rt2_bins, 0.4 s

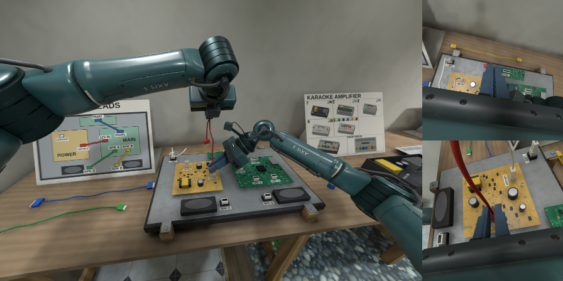R 489 -62 83, 0 78 -62, 100 0 0, 9. L 542 -60 255, 71 -1 -71, -1 -100 0, 1. Base. Camera 119 -11 411, 86 -11 -51, -13 -99 0

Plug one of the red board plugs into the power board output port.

0 127 125 125 128 128 128 255 128 128 127 128 128 128 254 128 128 128
